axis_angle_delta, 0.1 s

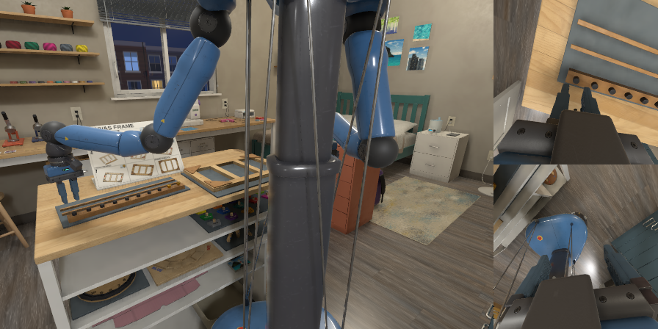R 235 -205 115, 0 0 -100, 0 -100 0, 94. L 144 716 92, 0 0 -100, 68 -74 0, 24. Base. Camera -722 209 472, 94 -11 -31, -11 -99 -1

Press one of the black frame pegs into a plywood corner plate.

right rotation: 0.34 -0.37 -0.87 0.1
left position: 0.0 0.0 0.0; rotation: 0.51 0.76 -0.40 0.1
base: 0.0 0.0 0.0
